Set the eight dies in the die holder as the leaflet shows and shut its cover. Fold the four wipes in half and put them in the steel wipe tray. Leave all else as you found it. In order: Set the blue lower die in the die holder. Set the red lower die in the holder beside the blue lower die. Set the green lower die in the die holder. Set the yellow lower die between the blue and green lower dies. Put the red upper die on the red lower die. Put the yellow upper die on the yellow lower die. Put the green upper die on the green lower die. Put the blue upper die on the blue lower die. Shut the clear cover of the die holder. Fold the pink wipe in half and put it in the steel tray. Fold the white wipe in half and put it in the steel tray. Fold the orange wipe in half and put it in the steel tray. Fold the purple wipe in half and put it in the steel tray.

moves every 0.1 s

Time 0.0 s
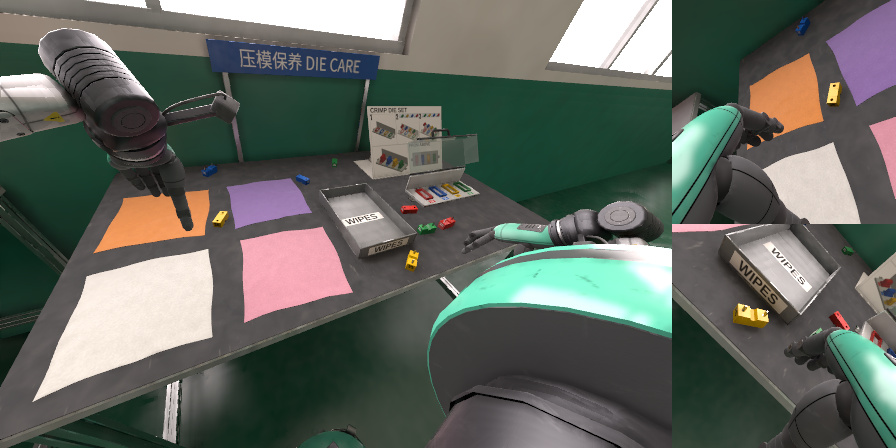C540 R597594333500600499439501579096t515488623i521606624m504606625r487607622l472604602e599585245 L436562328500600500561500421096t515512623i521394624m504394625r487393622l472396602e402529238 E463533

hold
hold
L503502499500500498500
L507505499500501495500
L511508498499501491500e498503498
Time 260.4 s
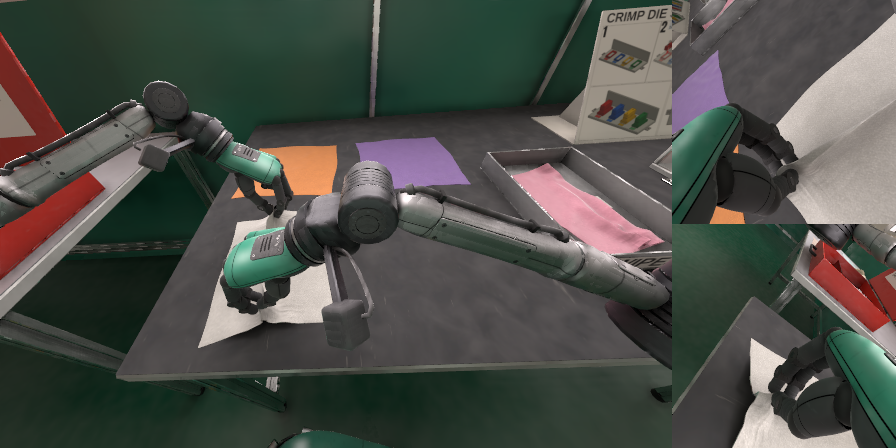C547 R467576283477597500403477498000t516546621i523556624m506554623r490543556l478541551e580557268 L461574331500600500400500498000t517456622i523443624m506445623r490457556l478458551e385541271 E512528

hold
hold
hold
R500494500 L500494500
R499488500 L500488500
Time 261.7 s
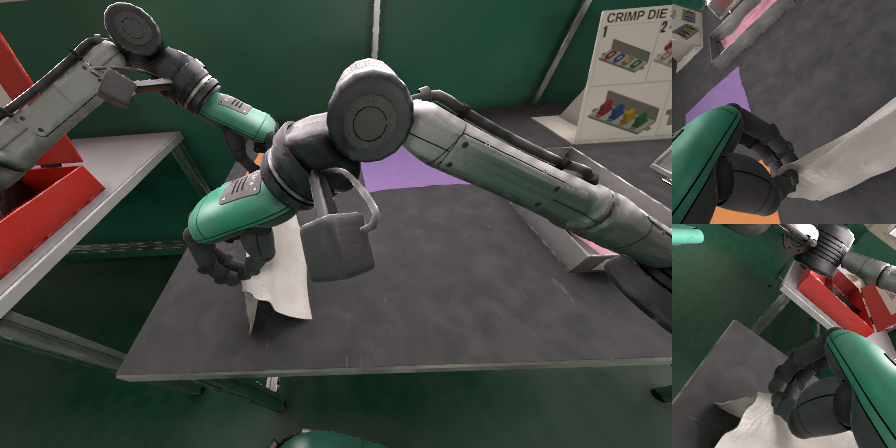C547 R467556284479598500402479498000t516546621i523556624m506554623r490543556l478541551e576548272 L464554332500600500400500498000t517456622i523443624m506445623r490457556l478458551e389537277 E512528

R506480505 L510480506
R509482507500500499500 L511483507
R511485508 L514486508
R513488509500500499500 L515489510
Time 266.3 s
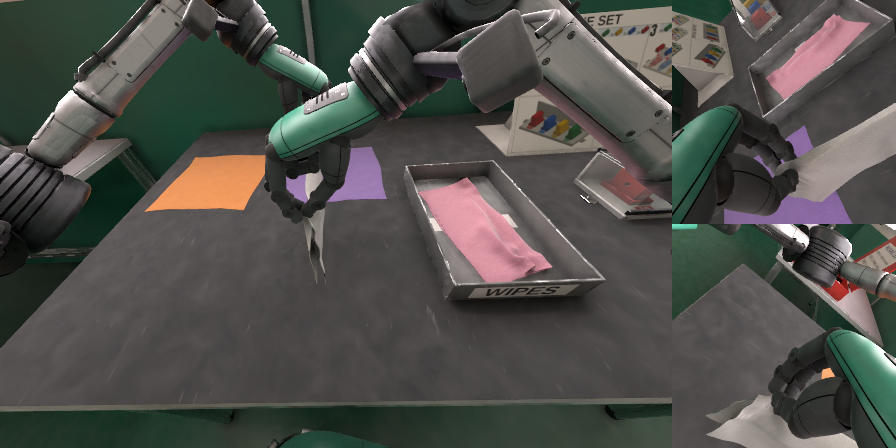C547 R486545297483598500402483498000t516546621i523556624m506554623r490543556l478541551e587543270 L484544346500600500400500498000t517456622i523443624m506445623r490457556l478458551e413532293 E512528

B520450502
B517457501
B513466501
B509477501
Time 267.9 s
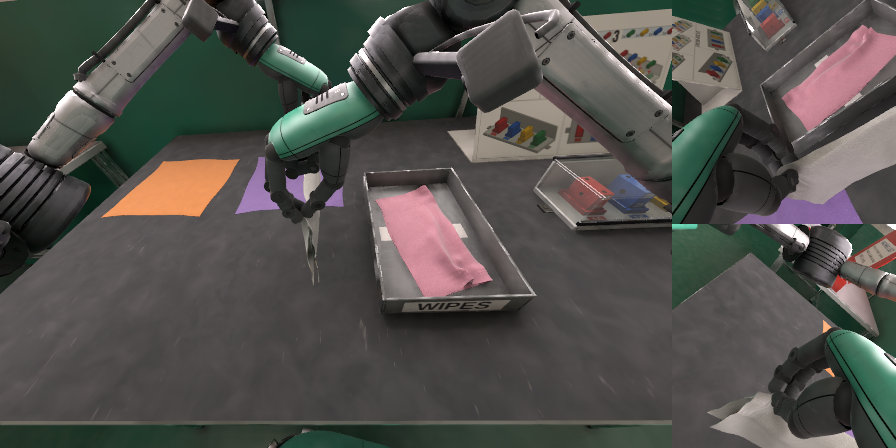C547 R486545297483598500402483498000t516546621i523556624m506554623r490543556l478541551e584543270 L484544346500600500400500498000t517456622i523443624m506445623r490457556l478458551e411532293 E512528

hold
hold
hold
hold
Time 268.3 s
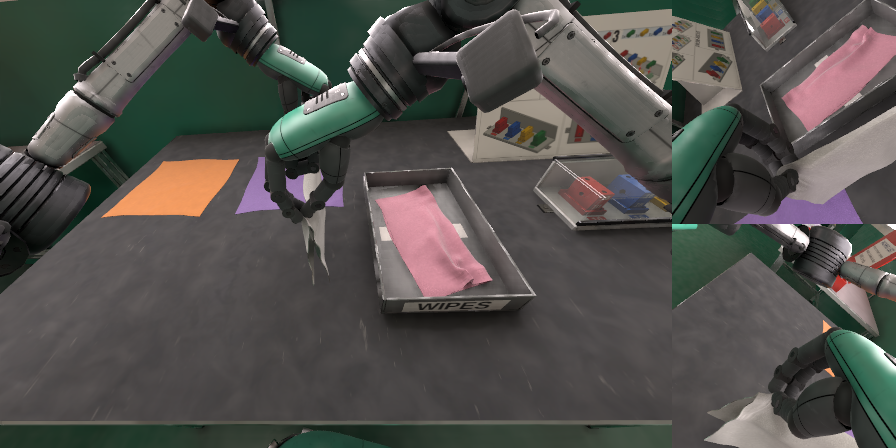C547 R486545297483598500402483498000t516546621i523556624m506554623r490543556l478541551e584543270 L484544346500600500400500498000t517456622i523443624m506445623r490457556l478458551e411532293 E512528

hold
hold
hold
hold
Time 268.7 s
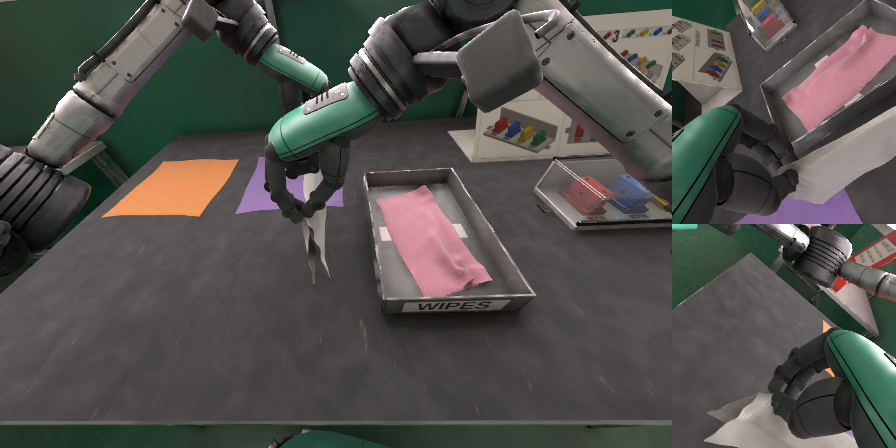C547 R486545297483598500402483498000t516546621i523556624m506554623r490543556l478541551e584543270 L484544346500600500400500498000t517456622i523443624m506445623r490457556l478458551e411532293 E512528

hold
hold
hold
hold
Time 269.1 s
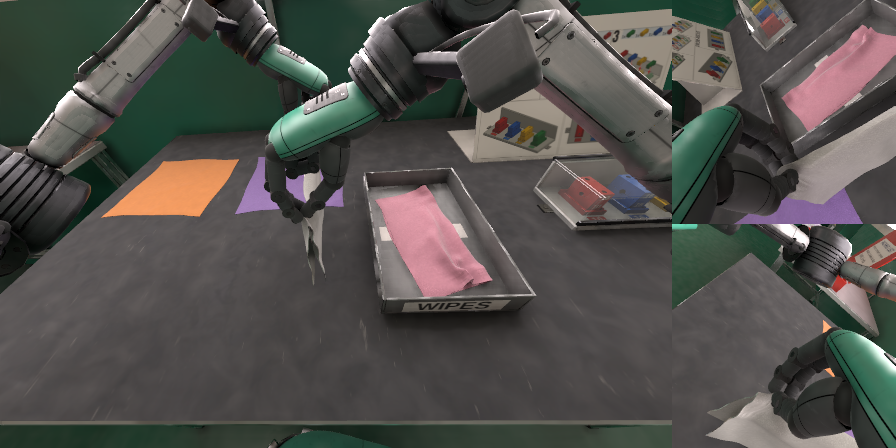C547 R486545297483598500402483498000t516546621i523556624m506554623r490543556l478541551e584543270 L484544346500600500400500498000t517456622i523443624m506445623r490457556l478458551e411532293 E512528

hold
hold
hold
R501500500 L501500500
R506500500 L505500500
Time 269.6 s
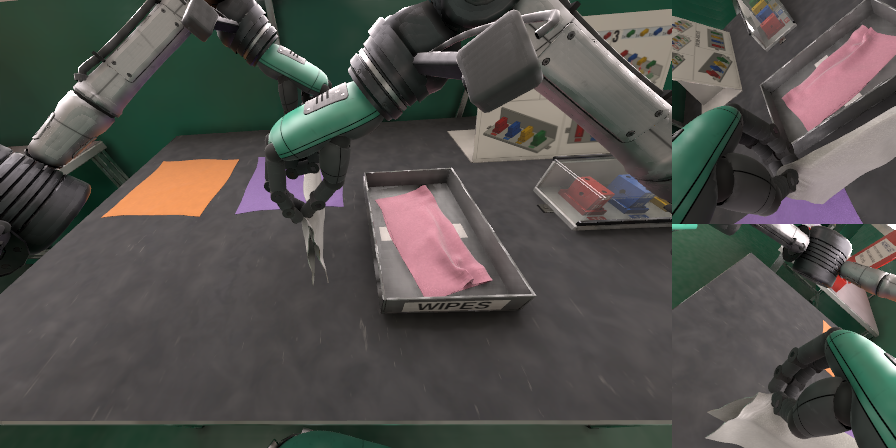C547 R486546297483598500402483498000t516546621i523556624m506554623r490543556l478541551e584543270 L484544346500600500400500498000t517456622i523443624m506445623r490457556l478458551e411532293 E512528

R512501499500500499500 L511501499
R517502499 L518501499
R521502500500501499500 L522502500500501500500
R523502500500501499500 L523502500
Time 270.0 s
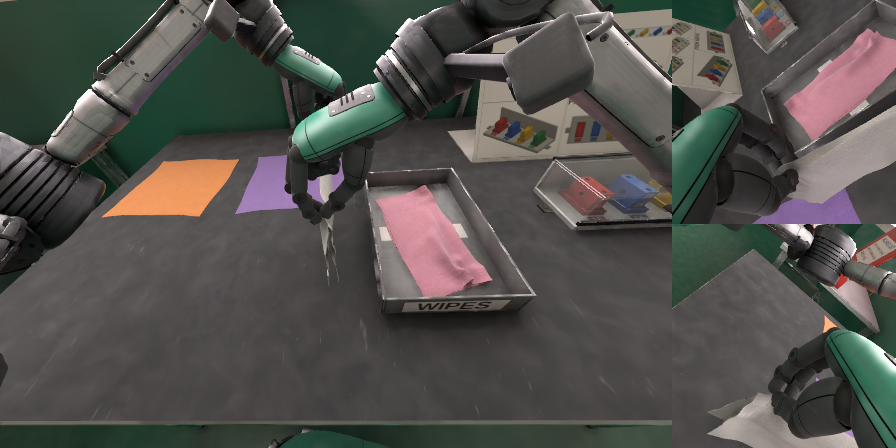C547 R493546297484599500401484499000t516546621i523556624m506554623r490543556l478541551e589544267 L491545346500600500400500499000t517456622i523443624m506445623r490457556l478458551e415532295 E512528

R523502500500501498500 L523502500
R523503500 L522502500
R522503500500500498500 L522503500
R522505500 L522505499501501501500
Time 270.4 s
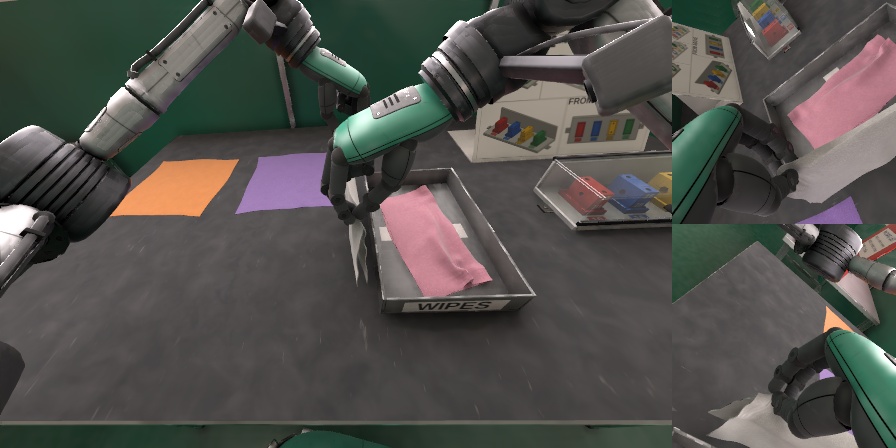C547 R503548298486599500401486499000t516546621i523556624m506554623r490543556l478541551e595545263 L501546346500600500400500499000t517456622i523443624m506445623r490457556l478458551e422532297 E512528

R522507500500500498500 L521506499
R521509500500500497500 L521508500500500501500
R520509499e513500489 L520509500e513498503
R520510500499500498500 L520510499500500501500
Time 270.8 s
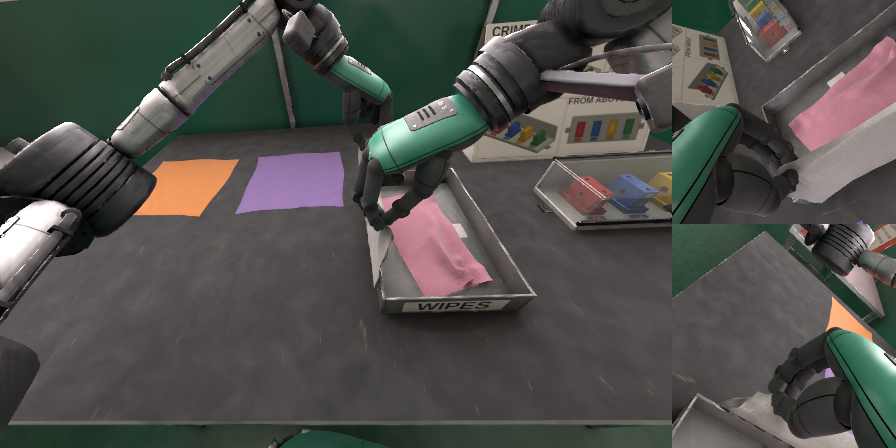C547 R512551297488599500401488499000t516546621i523556624m506554623r490543556l478541551e600547258 L509550346498600500400498500000t517456622i523443624m506445623r490457556l478458551e428532299 E512528

R521510500500500497500 L520509499
R520510500500500497500 L520510500501500501500
R519511499500500497500 L519511500500500502500
R519512499500500497500 L519511499500500502500
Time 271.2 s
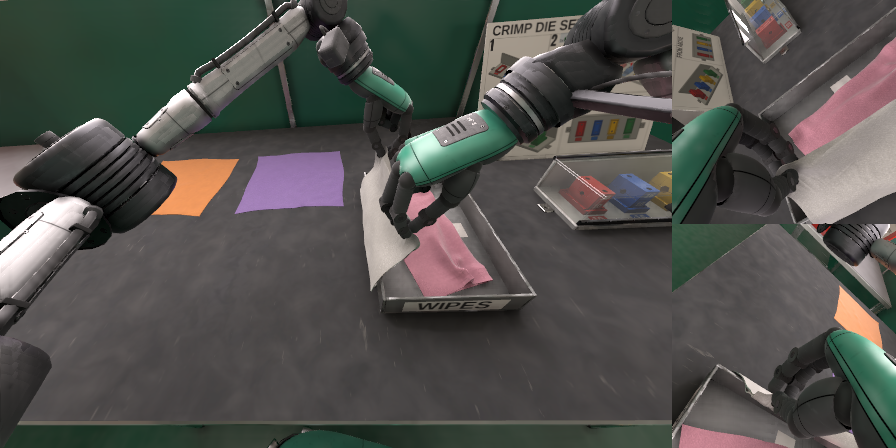C547 R520556297492600500400492499000t516546621i523557624m506554623r490543556l478541551e605548253 L518554346496600500400496500000t517456622i523443624m506445623r490457556l478458551e435532300 E512528

R519512500500500497500 L520512499500500502500
R519512500500500497500m500494497 L520512499501500502500
R519512500500500496500 L519512500501500502500
R518512500500500496500 L518513500500500503500
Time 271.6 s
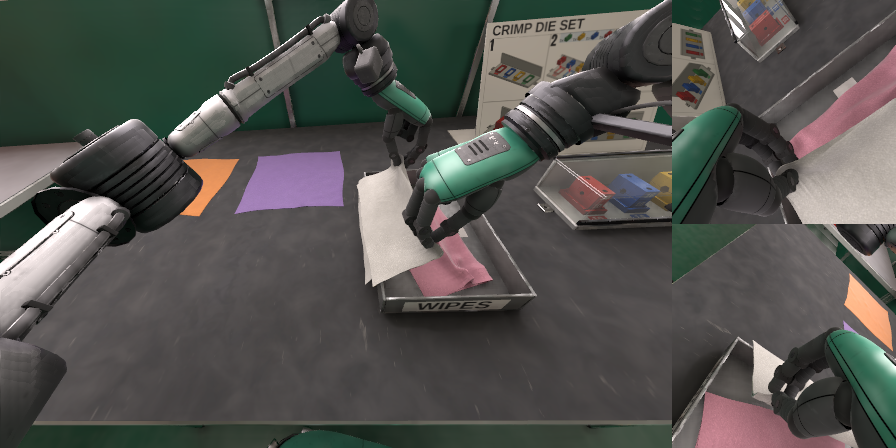C547 R529561297497600500400497500000t516546621i523557624m506554623r490543556l478541551e608549248 L526559346493600500400493500000t517456622i523443624m506445623r490457556l478458551e442533300 E512528

R518513500500500496500 L518514499500500503500
R518514500500500496500 L518514499500500503500
R517514500500500496500 L517514499501500503500
R516515500500500495500 L517514500501500503500
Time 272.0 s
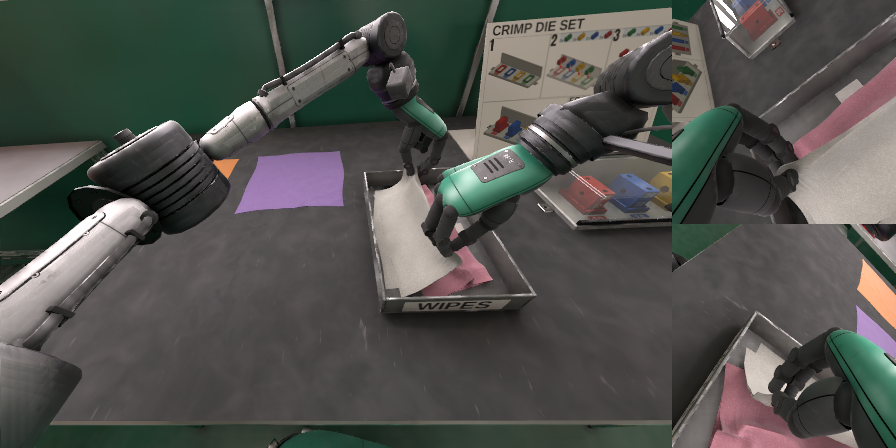C547 R536567298502600500400502500000t516546621i523557624m506554623r490543556l478541551e611550244 L533565346488599500401488500000t517456622i523443624m506445623r490457556l478458551e451533300 E512528

R516515499500500495500 L517515500
R516515499500500496500 L516516499500500501500
R516514500500500496500e506498490 L514516499
R513512500500500497500 L512513500
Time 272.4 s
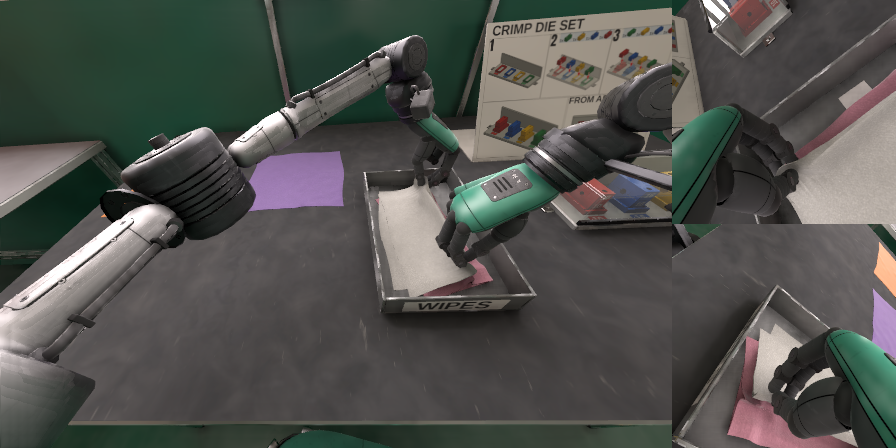C547 R544573298508600500400508500000t516546621i523557624m506554623r490543556l478541551e613550240 L540572346486599500401486500000t517456622i523443624m506445623r490457556l478458551e458535298 E512528

R509508500500500498500 L508509500
R504505500 L504505499
R501501500500500499500
L500500500
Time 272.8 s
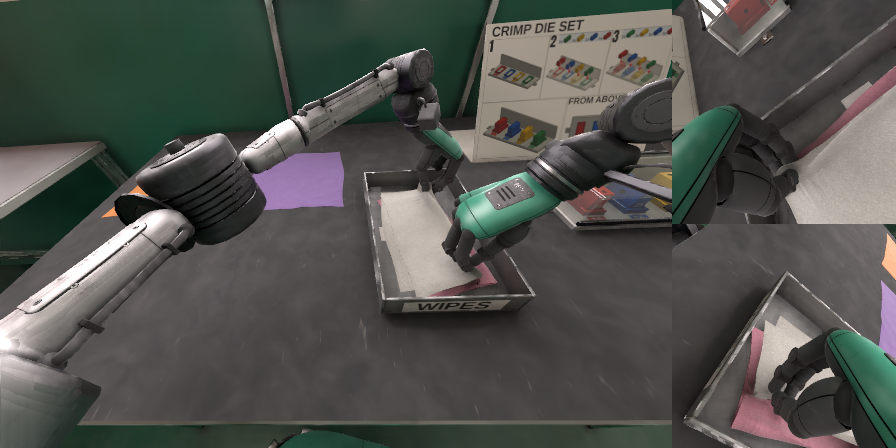C547 R546576298510599500401510500000t516546621i523557624m506554623r490543556l478541551e614550239 L542575346486599500401486500000t517456622i523443624m506445623r490457556l478458551e461536298 E512528

hold
hold
hold
R501499500
hold
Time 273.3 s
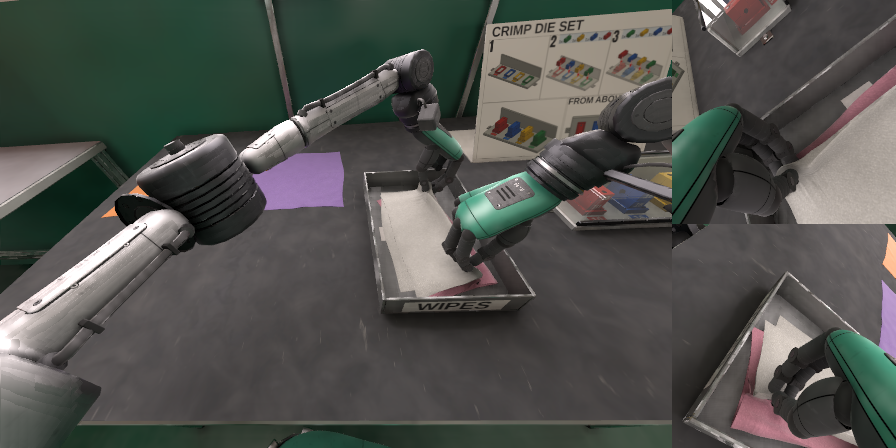C547 R546576298511599500401511499000t516546621i523557624m506554623r490543556l478541551e614550239 L542575346486599500401486500000t517456622i523443624m506445623r490457556l478458551e461536298 E512528

hold
hold
R500500500500500499500t501509497i499493498m500495498r500500501 L500500500500500498500t500489496i499507498m500504498r500500501l500500501
R500500500500500498500t500499500i499499499m500501500r500498503l501499503 L500500500500500496500t499499499i500501499m500499499r500501502l501502502
R499500500500500498500t499487502i500506500m500508501r500499505l501498507 L501500500500500493500t498511502i500494500m501492501r500501505l501503505
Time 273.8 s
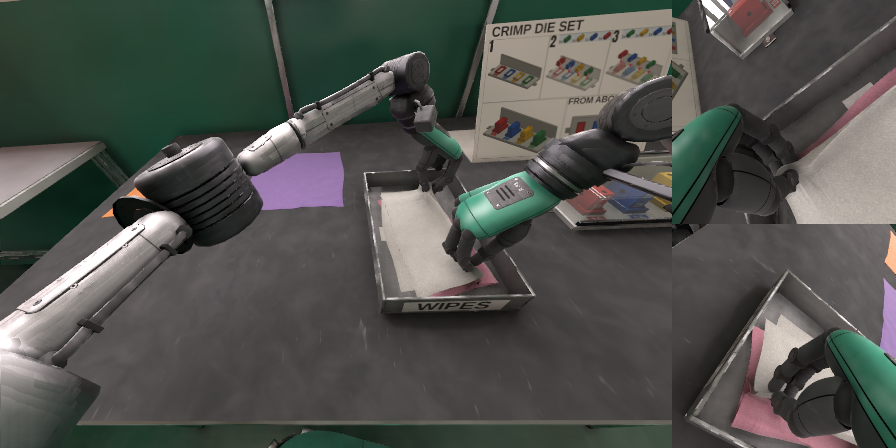C547 R546576298512599500401512499000t516545621i523557625m506555624r490542558l479541553e614550239 L542575347490599500401490500000t517457622i523443624m506444623r490458557l478459552e459537298 E512528

R500500499500500498500t499483503i500508500m500510501r500499505l500499505 L502501499500500491500t498515503i500492501m501491502r500502505l501502507e486506503
R501500499500500498500t499484503i501508501m500509502r500499504l500499503 L503501499500500490500t499515502i500492501m501491502r500501504l500501506
R502500500500500498500t500492502i500504501r500500502l500500502 L504500500500500491500t500508501m500496501l500500504
R502499500500500498500r500500502 L505501500500500492500t500502500i500499500r500500502
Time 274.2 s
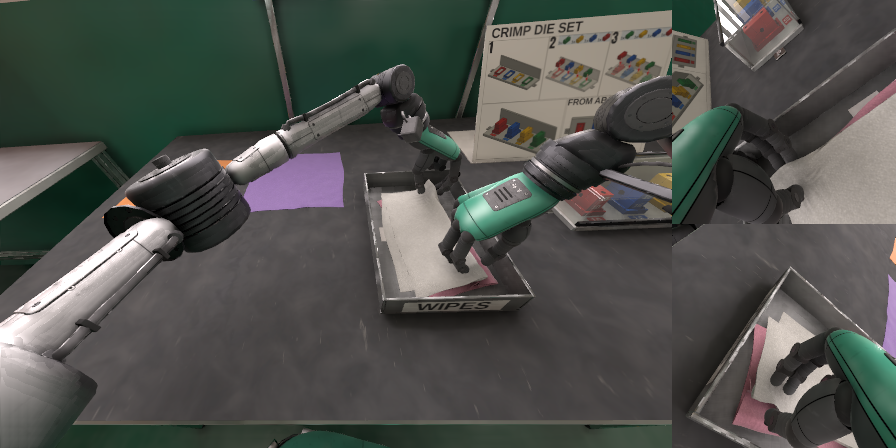C546 R547576298515599500401515499022t515529625i524565625m506565626r490541563l479539558e614550240 L544576347503600500400503500022t515472624i523435625m507435625r490459562l478461559e454540299 E512528

R502498500r500500502l500500502 L505499500500500493500r500500502
R501494499500500501500r500500502 L503494500500500495500r500500502
R499489499500500502500r500500502 L502489499r500500502
R497483499500500504500 L499482499500500502500
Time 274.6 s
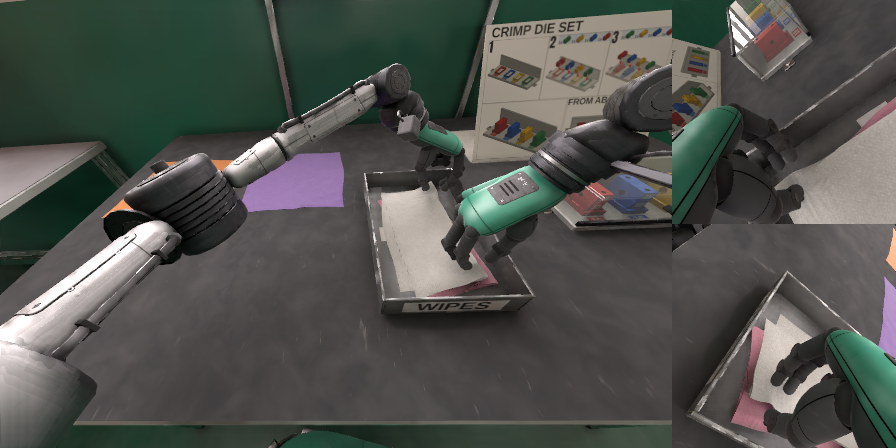C546 R547573298514599500401514499022t515529625i523565625m506565626r490541565l478539559e614549240 L546573346509600500400509500021t515471624i523435625m506435625r490459565l478461559e453542299 E512528

R495479500500500506500r500499501 L496478499500500504500
R492478500500500507500 L492476500500500506500r500501501
R489479500500500507500 L489477500500500506500
R487481500500500507500 L487479500500500504500
